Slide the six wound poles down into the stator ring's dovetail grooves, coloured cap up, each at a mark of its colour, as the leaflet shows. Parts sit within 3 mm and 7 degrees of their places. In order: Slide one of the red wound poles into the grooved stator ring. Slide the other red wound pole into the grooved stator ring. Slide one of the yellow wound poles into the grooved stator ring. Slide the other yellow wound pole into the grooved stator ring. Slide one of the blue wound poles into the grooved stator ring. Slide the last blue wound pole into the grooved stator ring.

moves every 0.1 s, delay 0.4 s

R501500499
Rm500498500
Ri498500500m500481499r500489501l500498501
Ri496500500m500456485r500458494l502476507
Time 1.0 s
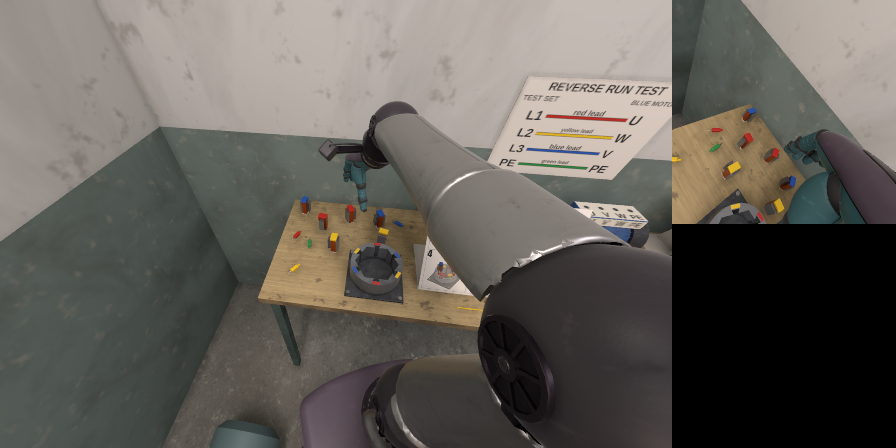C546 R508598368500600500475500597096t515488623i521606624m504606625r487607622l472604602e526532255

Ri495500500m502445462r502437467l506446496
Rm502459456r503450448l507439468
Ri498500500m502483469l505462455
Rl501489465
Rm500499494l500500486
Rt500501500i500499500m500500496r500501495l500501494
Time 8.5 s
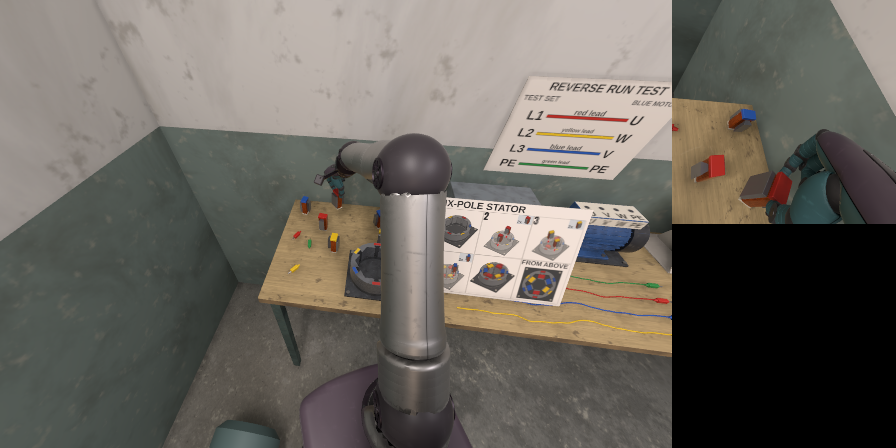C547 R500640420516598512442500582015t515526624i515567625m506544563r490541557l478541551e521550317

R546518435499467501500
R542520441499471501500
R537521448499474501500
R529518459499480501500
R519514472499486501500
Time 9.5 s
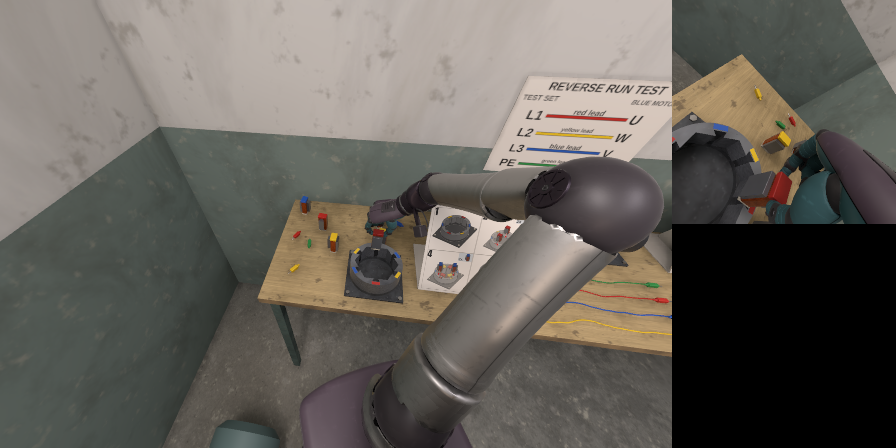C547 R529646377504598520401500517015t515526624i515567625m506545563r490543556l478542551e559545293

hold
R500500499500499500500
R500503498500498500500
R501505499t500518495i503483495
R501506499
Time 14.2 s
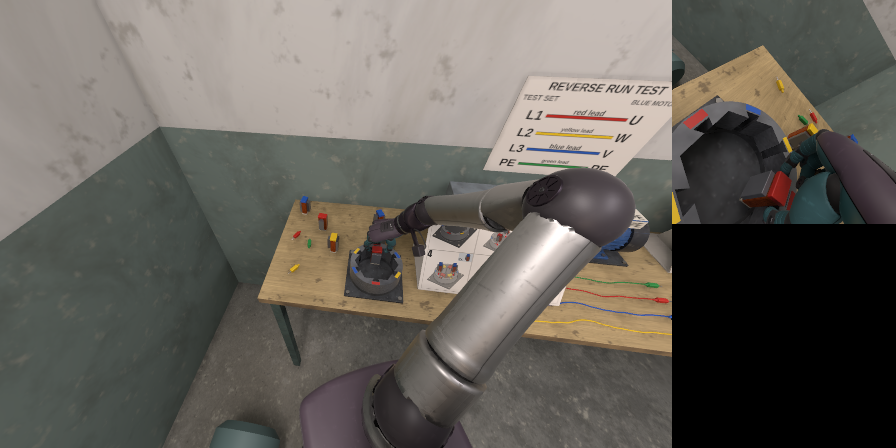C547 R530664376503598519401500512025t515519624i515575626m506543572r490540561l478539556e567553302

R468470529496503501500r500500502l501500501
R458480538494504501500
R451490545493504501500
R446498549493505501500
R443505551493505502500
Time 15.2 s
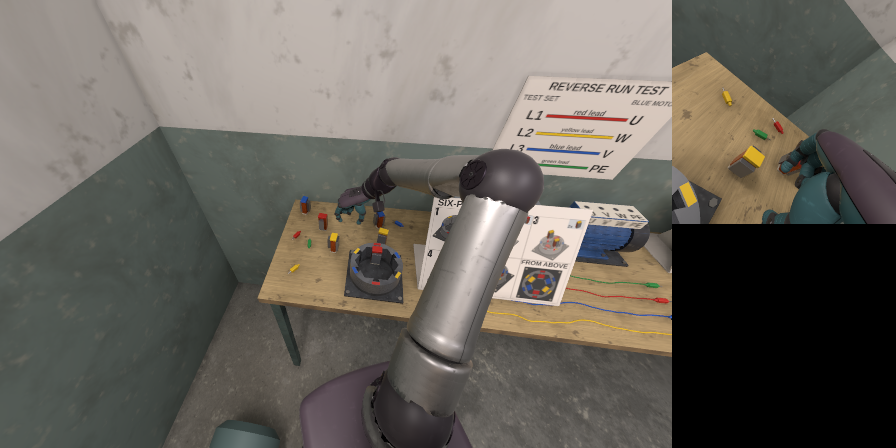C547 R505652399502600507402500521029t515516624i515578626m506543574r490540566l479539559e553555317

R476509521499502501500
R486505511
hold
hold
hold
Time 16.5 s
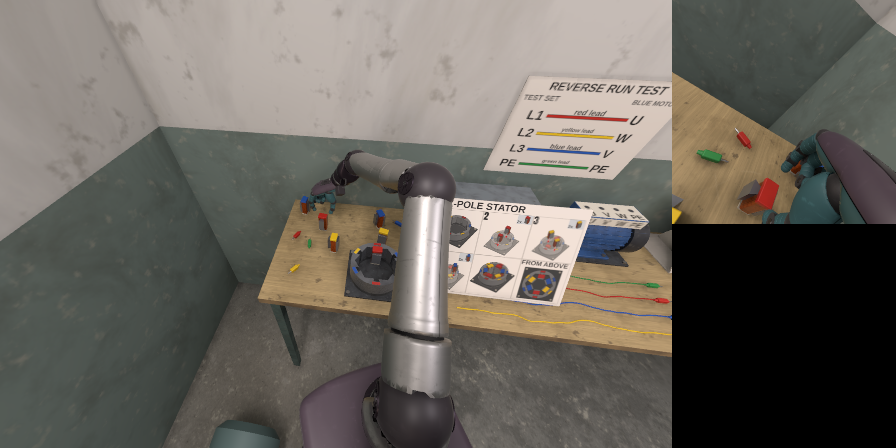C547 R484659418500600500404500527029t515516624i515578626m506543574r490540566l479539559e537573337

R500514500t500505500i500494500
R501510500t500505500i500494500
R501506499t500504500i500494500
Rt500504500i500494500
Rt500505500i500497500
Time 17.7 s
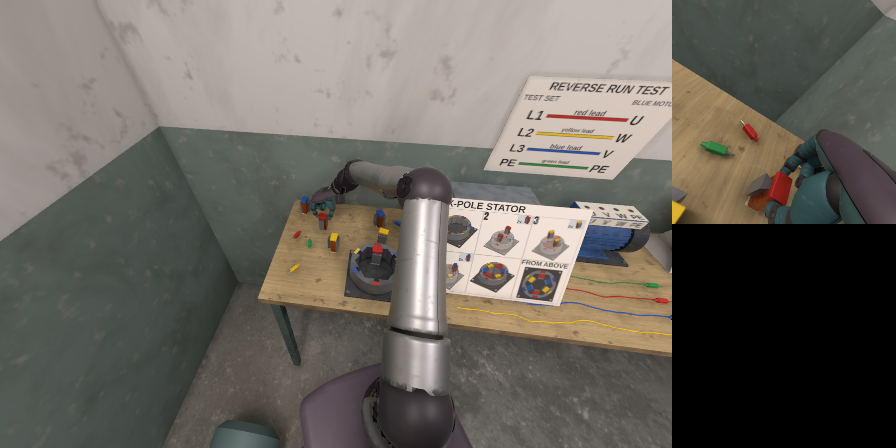C547 R484667418499600500404500527016t515525624i515568626m506543574r490540566l479539559e538577339

R501489499m500500497r500500497l500501498
R502476496
R504458492t501518496m500500497r500501497l500500498
R511445483500499500500
R519441471500498500500m500500497l500501498
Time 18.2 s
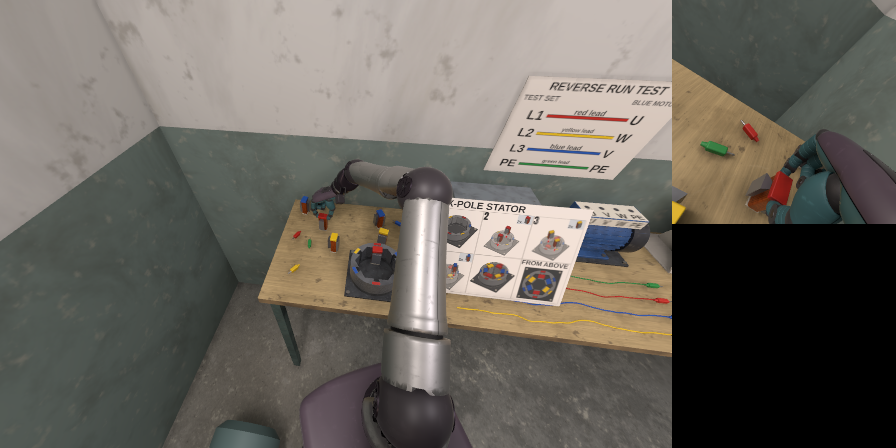C547 R484667418500600500404500527015t515526624i515567625m506544569r490540561l479540555e538577339

R528446457500497500500r499501499l500501498e515452458
R536455445500497500500
R541467437500496500500m500501499r500501499
R544479432500496500500
R546490430499496500500
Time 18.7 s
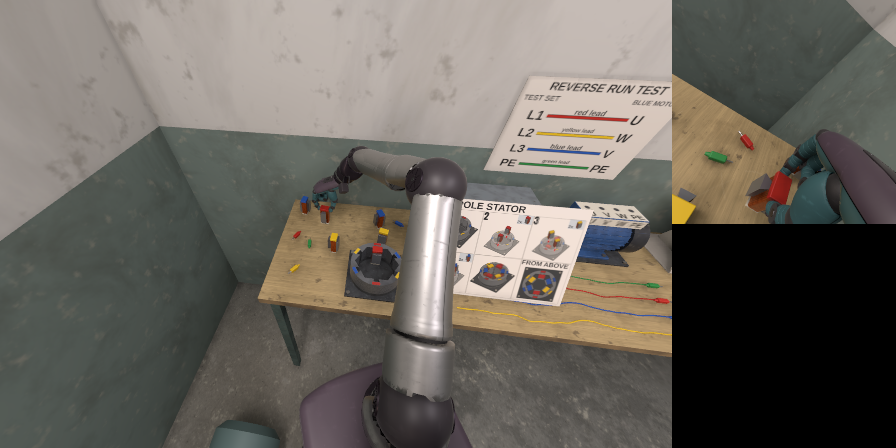C547 R488652414500600500403500526015t515525625i515567625m507544565r491541558l479541553e540567332

R547499428499496500500m500501499r499501499
R547506429499496500500
R545511430499496500500
R542514434499496500500
R538516441
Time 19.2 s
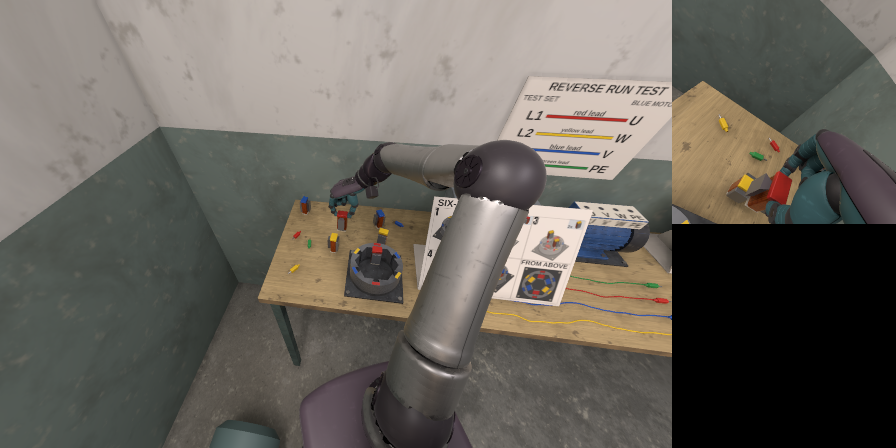C547 R503639389500600501402499521015t515525625i515567625m507545563r490542556l478542551e548548309

R530515453499497500500
R521514467
R512510480
hold
hold
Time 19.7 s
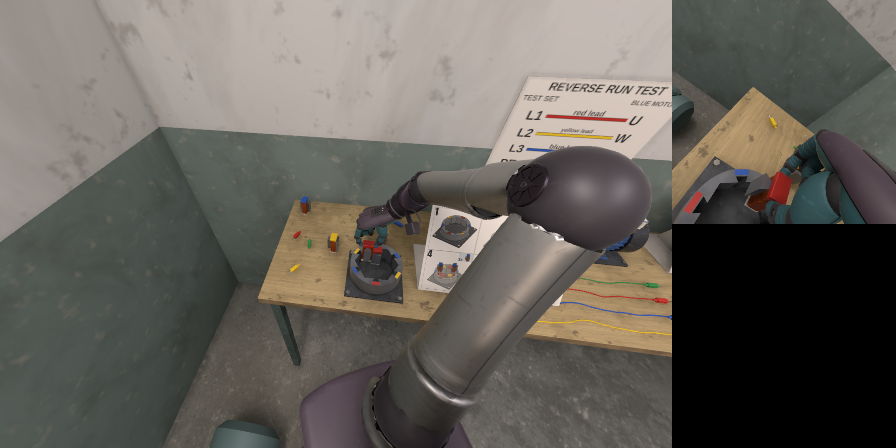C547 R521644362500600501401500516015t515525625i515567625m507545562r490542556l478542551e551540290

hold
hold
hold
R500500500
R500503500499500499500
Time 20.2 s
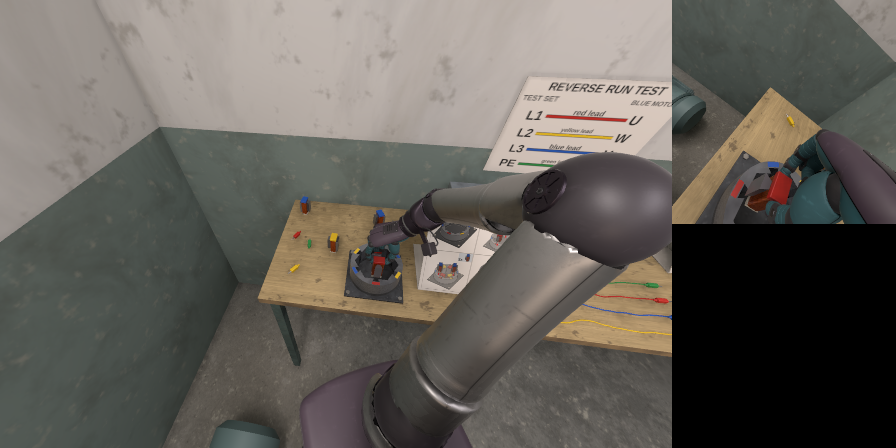C547 R527648353500600500401500515015t515525625i515567625m507545562r490542556l478542551e552539286

R500505500
R499506499
R500506498
R500506498
R500506498
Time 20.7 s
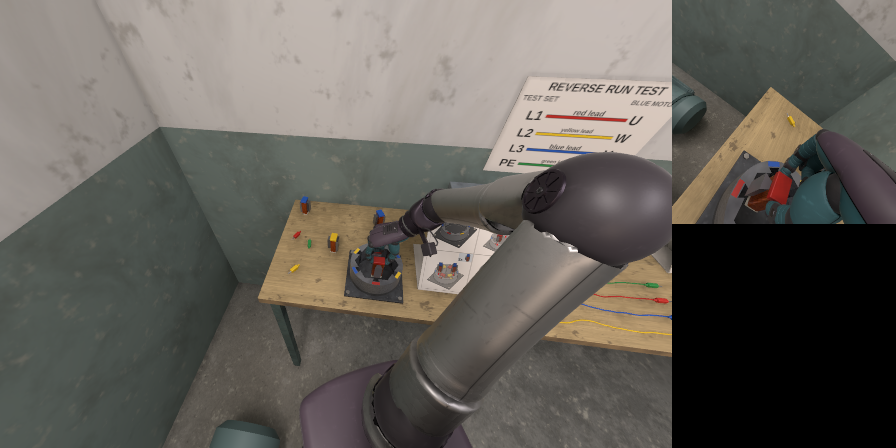C547 R527649354500600499401500515015t515525625i515567625m507545562r490542556l478542551e552540287

R500505498
R500505498
R500505499
R500506499
R500506499
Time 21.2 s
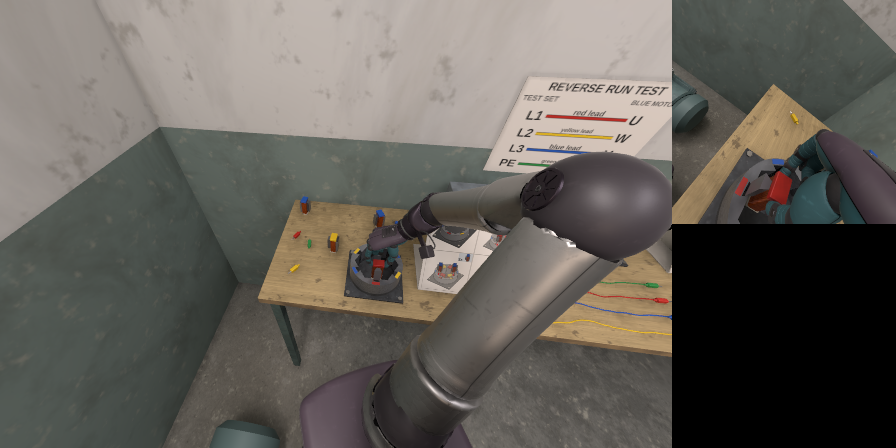C547 R527652353501600499401501515015t515525625i515567625m507545562r490542556l478542551e554541289

R500506498
R500506499
R500506499
R500506499
R500506499
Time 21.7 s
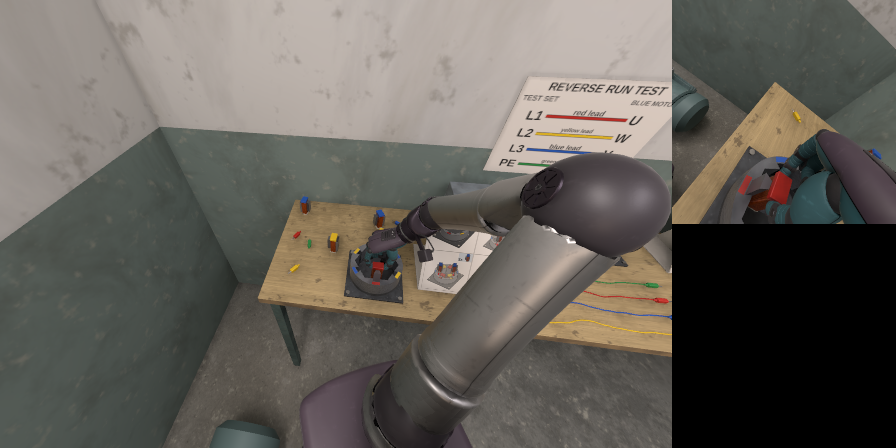C547 R527655353501600499401501515015t515525625i515567625m507545562r490542556l478542551e555542290

R500506499
R500506499
R500505499
R500505499
R500505499
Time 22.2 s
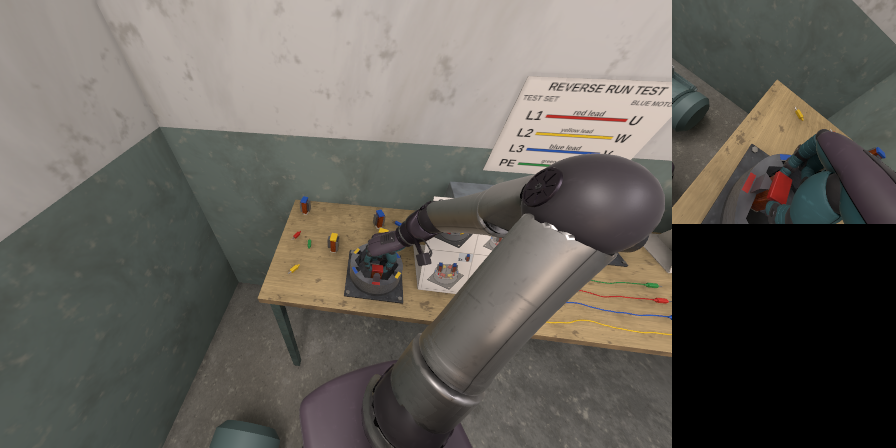C547 R526658353501600499401501515015t515525625i515567625m507545562r490542556l478542551e557543292

R500506499
R500506499
R500506499
R500505499
R500505499
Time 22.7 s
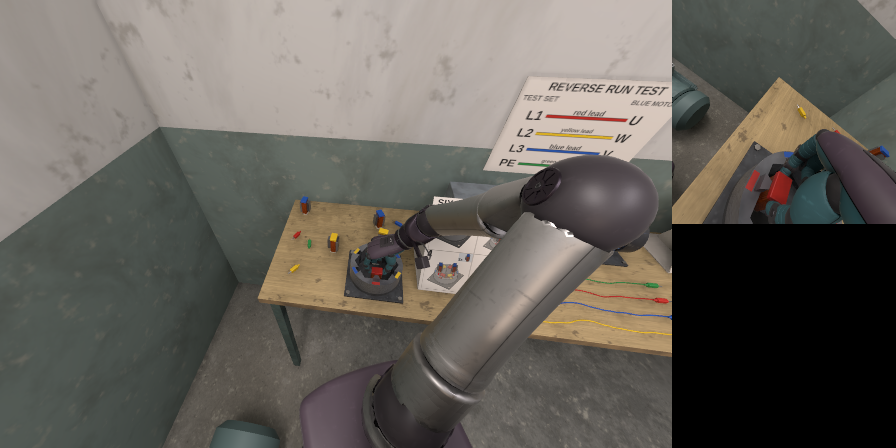C547 R526661353501600499401501515015t515525625i515567625m507545562r490542556l478542551e558545294

R500504499
hold
hold
hold
Rt501511497i501489497
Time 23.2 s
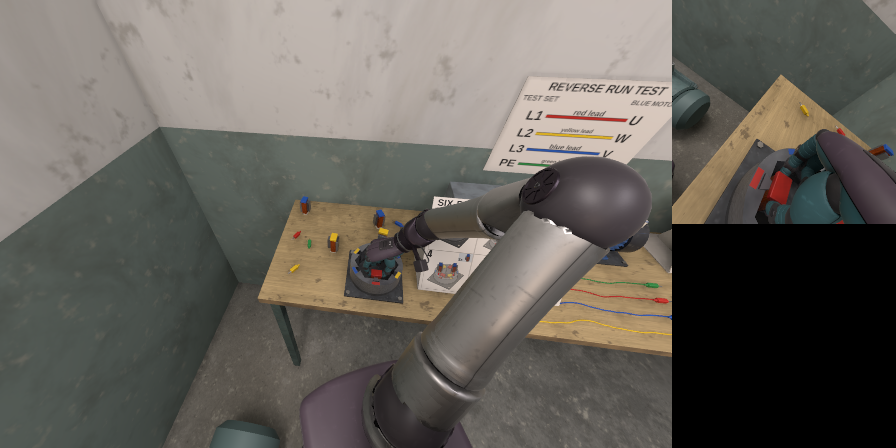C547 R526664353501600499401501515015t515525625i515567625m507545562r490542556l478542551e560546296

Rt500502500i500498500
Rt500498500i500502500
Rt500496500i500504500
Rt500493500i500507500m500499502r500499501l500499501
Rm500499505r501497503
Rt500497500m500499506r500498506l501498505
Rm500500506l501499504
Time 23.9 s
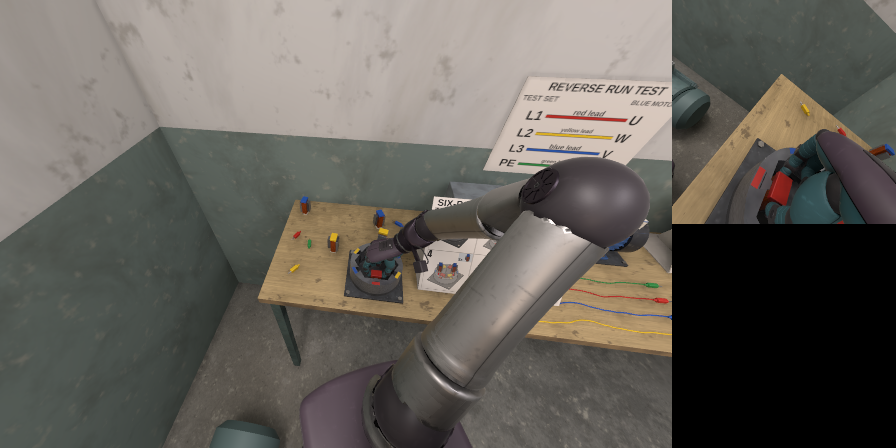C547 R526665353501600499401501515018t515523625i515569626m507545562r490542556l478542551e560546297

R500496499t500501500m500500506l501498504
R501490499500497500500m500499505r500500502l501499503
R498482502500491500500t500498500i500503500r500500502
R494474507500483500500r500500502l500500502
R487473515501474500500r500500502
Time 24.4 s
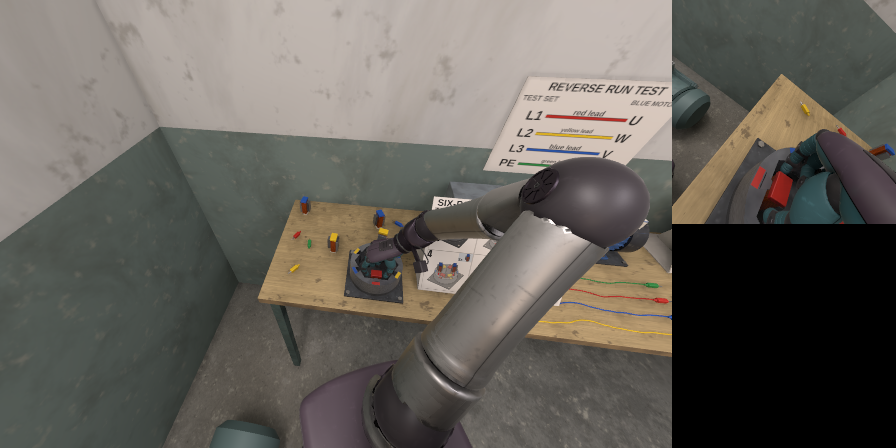C547 R526665353501600499401501515026t515518625i515575626m507544570r490540562l479540555e560546297

R479476524501466500500r500500502l500500501
R472484532500460500500l500501501
R466491540500455500500
R463498545500452500500
R460503548500450500500
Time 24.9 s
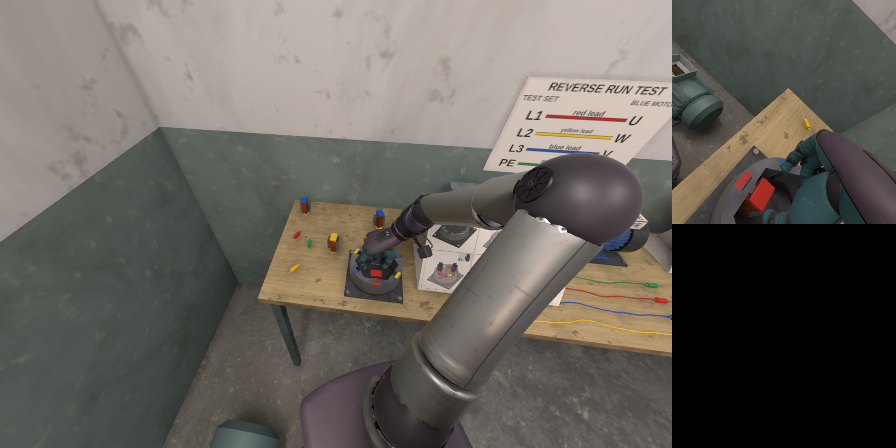C547 R524657356501600500400501494029t515516625i515578626m507543574r490540565l479538559e558545297

R459507547500451500500
R460509546500453500500
R463510542500457500500
R468511537500463500500
R475509529500471500500
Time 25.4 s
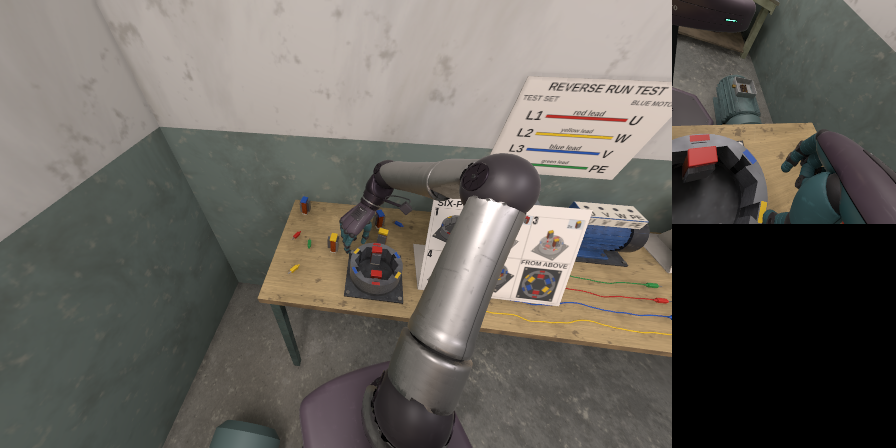C547 R510654374500600500425500434029t515516625i515578626m507543574r490540566l478539559e555558319

R483507520500480499500
R490504511501488499500
hold
R499500501
hold
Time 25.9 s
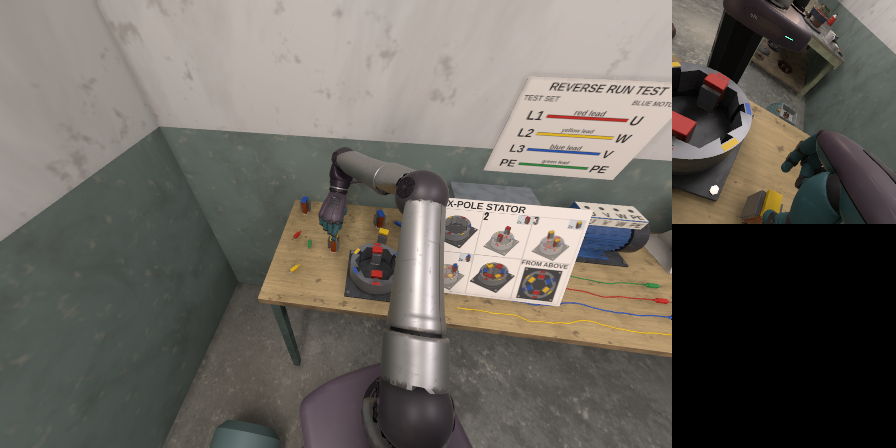C547 R497658390499600500471499404029t515516625i515578626m507543574r490540566l478539559e537580340

hold
R500503499
R500507499
R501513499
R501516499t500506500i500494500
R501516499
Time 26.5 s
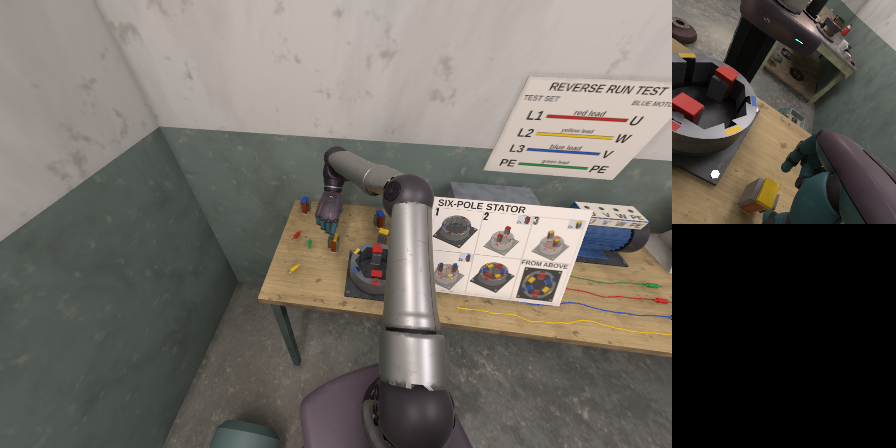C547 R495659392500600500478500402029t515516625i515578626m507543574r490540566l478539559e532584343

R500514499t500506500i500494500
R500510499t500505500i500493500
R500506499t500505500i500494500
Rt500505500i500493500
Rt500501499i500497499
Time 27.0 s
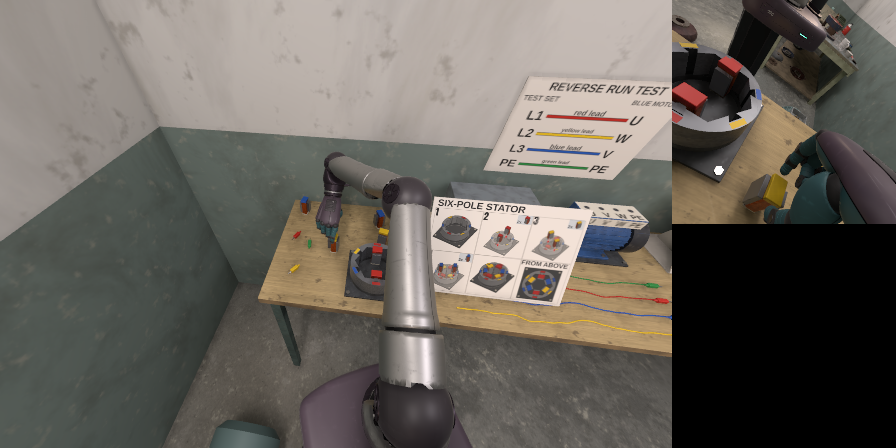C547 R495665392500600500478500402022t515521625i515573626m507543574r490540566l478539559e532586344

Rt500507498i501491498r500500499l501500499
Rt501514496i502485495m500500497r500500497l501500497
Rt502518495i503481494
Rm500500497r500500497l501500497
Rm500500497r500500497l500500498
Rm500500497l500500498
R501497500500502500500m500500497r500500497l500500498
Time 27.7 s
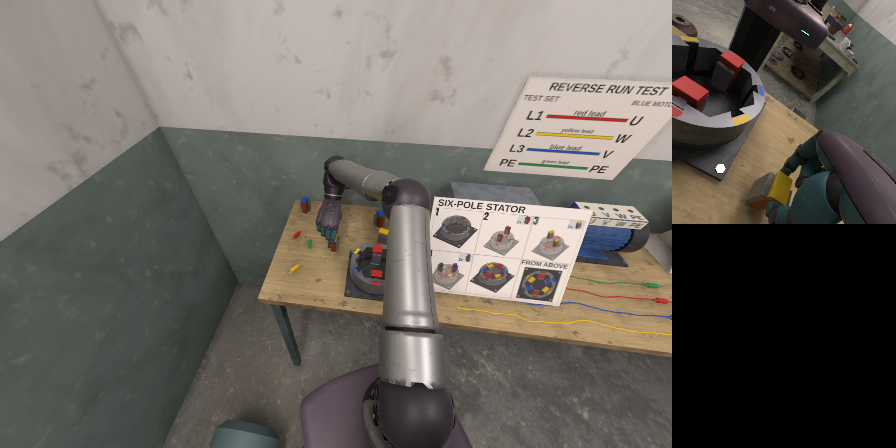C547 R495667392500600500478500402015t515525624i515568626m507543573r490540565l479539558e532587345

R501491500500506500500
R501480499500514500500m500500497r500501497l500501498
R502466498500523501500
R504456496500534501500
R508451495500543501500m500501498r500501499l500501498
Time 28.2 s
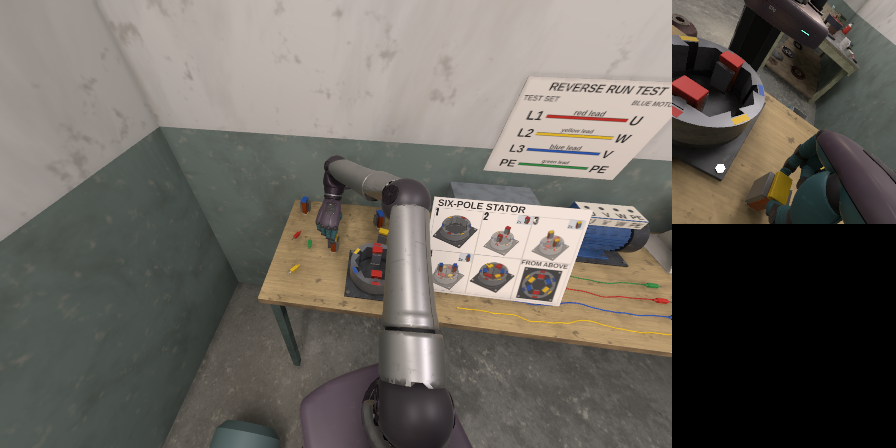C547 R495667392500600500478500403014t515526624i515567625m507543568r490540560l479540554e532587345

R512452493500548500500
R516455492500551500500
R520461489500552501500m500501499r500501499
R523467488500553501500
R526473486500553501500
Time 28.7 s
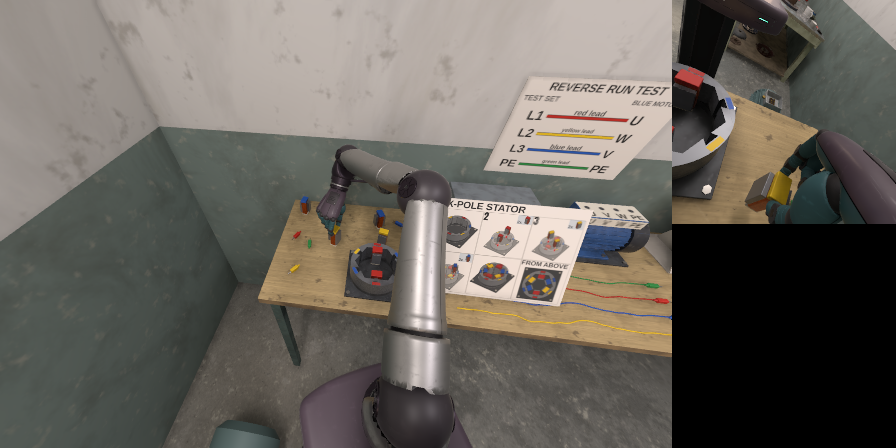C547 R496655391500600500445500416014t515526624i515567625m507544565r490541557l478541552e540577339

R528477484500553501500
R530481483500553500500
R531485481500553500500
R532489480500553500500
R533493479500552500500
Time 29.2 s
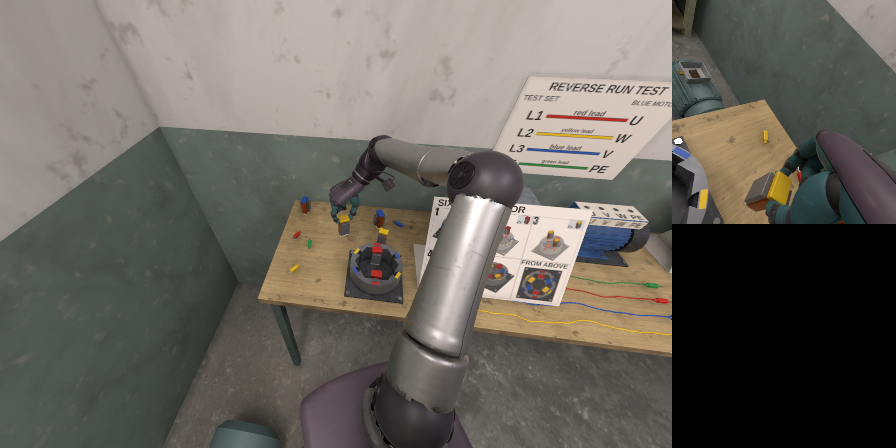C547 R503640388500600500403500475015t515526624i515567625m507545563r490542556l478541551e551557319

R532496478500552500500
R532499478500552500500
R531501477500552500500
R530503476501552500500
R525505477501548500500
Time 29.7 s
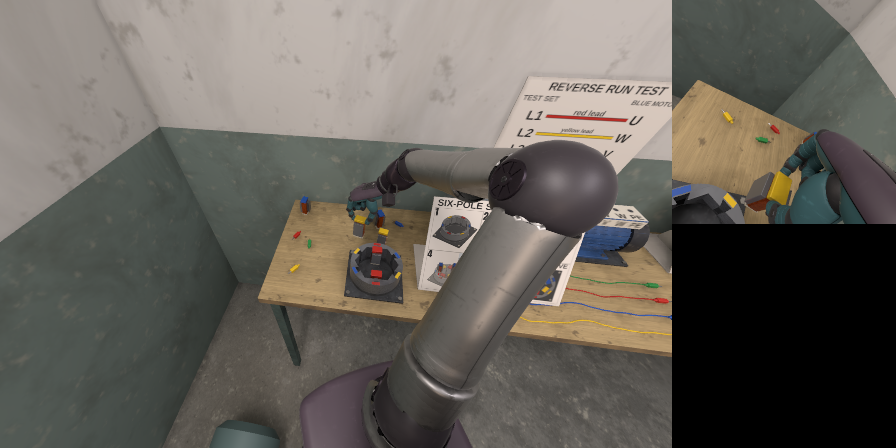C547 R516635381500600500413500549015t515526624i515567625m507545563r490542556l478541551e548540293

R520505479500541499500
R516505483500534499500
R513505485500530499500
R511505487500527500500
R509505487500525500500
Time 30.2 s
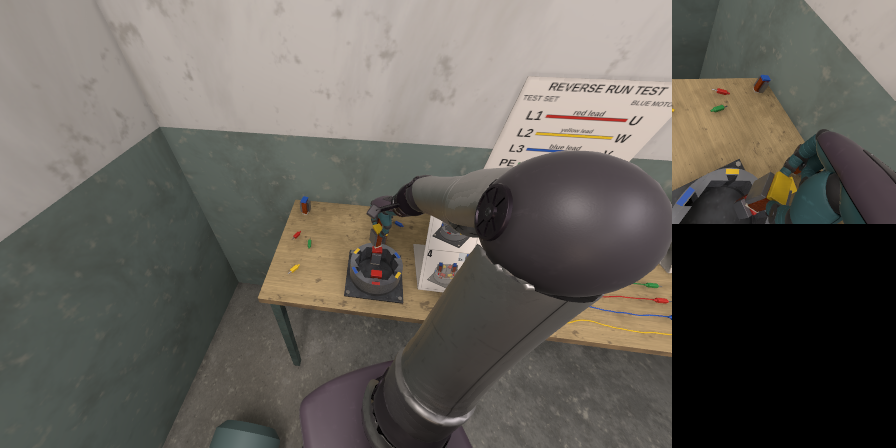C547 R528636372499600500468500595015t515526624i515567625m507545563r490542556l478541551e533533275

R508505488500524500500
R508505488500524500500
R508507488500525500500
R508510487501527500500
R507514486501528499500
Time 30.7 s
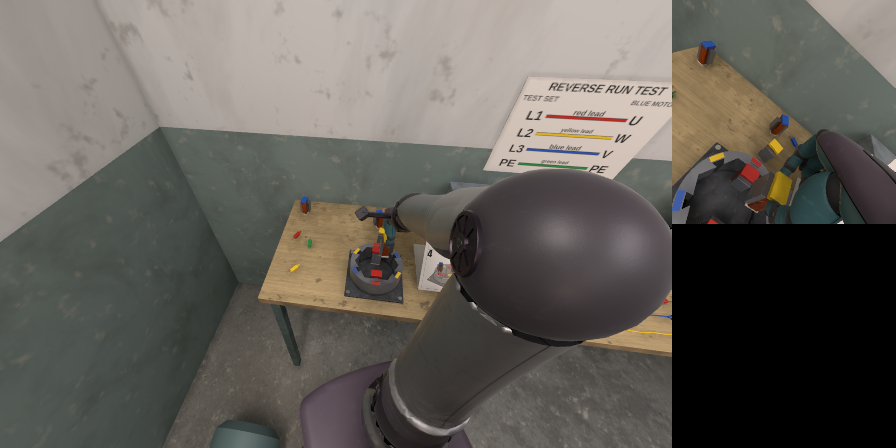C547 R534639365500600499512501599015t515526624i515567625m507545563r490542556l478541551e527532269

R506516488501525499500
R505515491501520499500
R503511495501513500500
R501506497500507500500
hold
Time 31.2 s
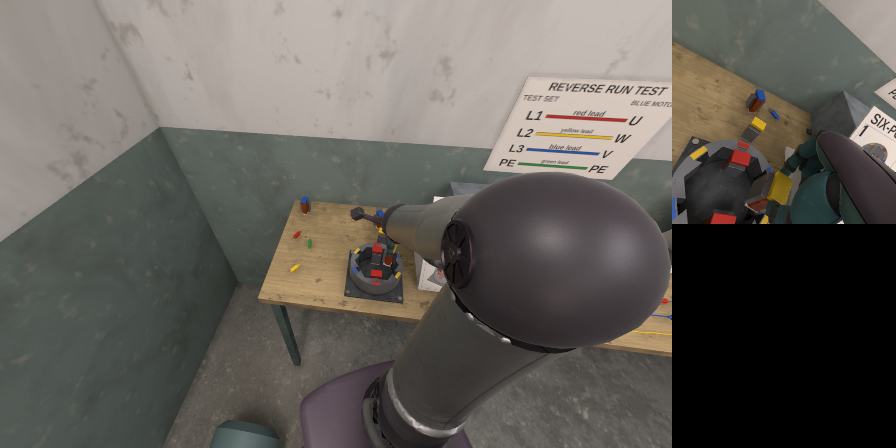C547 R536643360499600499546501589015t515526624i515567625m507545563r490542556l478541551e525532269

hold
hold
hold
hold
hold
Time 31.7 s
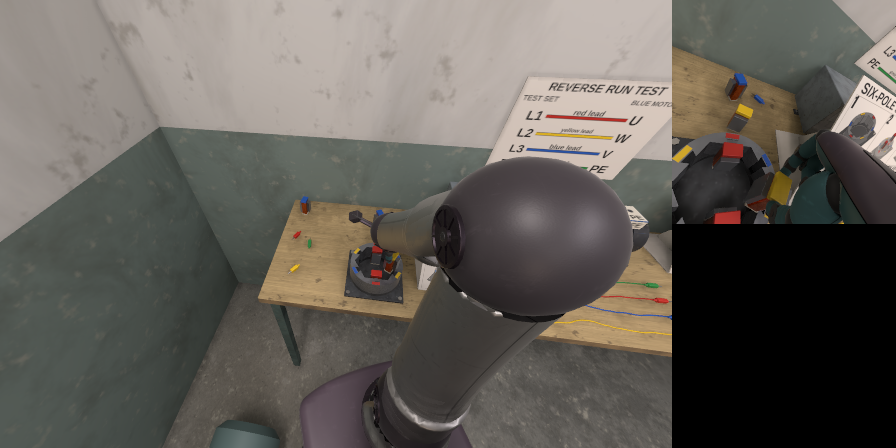C547 R537648358500600500562500579015t515526624i515567625m507545563r490542556l478541551e525532273

R501499499
hold
hold
hold
R501500499
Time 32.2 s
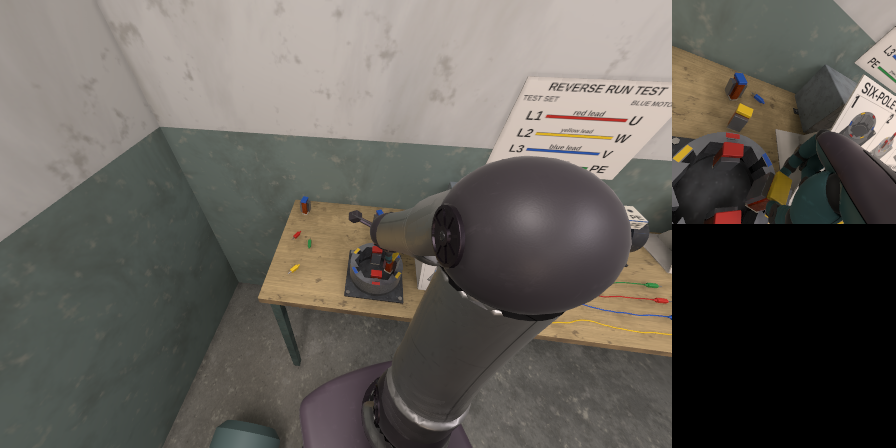C547 R537648358500600500562500578015t515526624i515567625m507545563r490542556l478541551e525532273

R501502500
R501504499500500501500
R501505499
R502506499
R502506499
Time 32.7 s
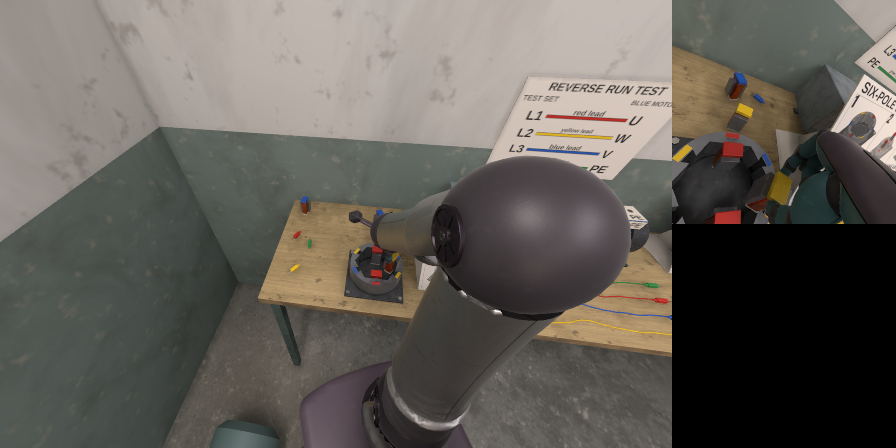C547 R538648358500600500562500578015t515526624i515567625m507545563r490542556l478541551e525532273

R501506499
R501506498
R501506498
R501506499
R501506499e495503507
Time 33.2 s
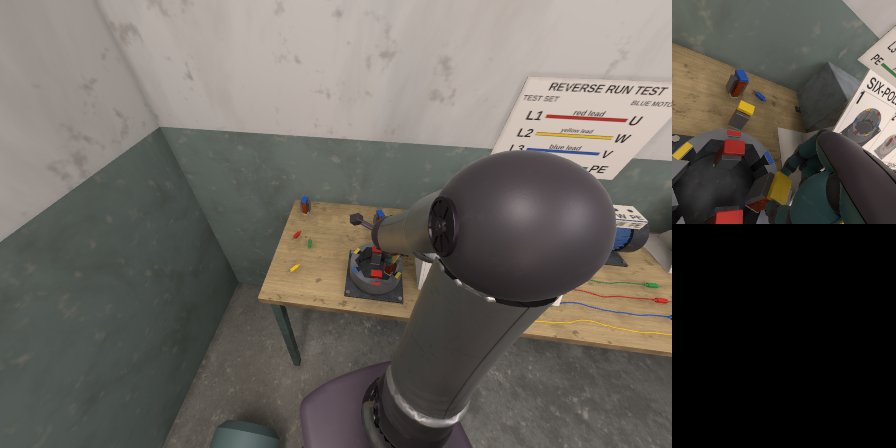C547 R538651358499600500562501578015t515526624i515567625m507545563r490542556l478541551e525532276

R500506500e495502508
R500506499e496502508
R501506499e498502508
R501506499e499502508
R501506499e499503507
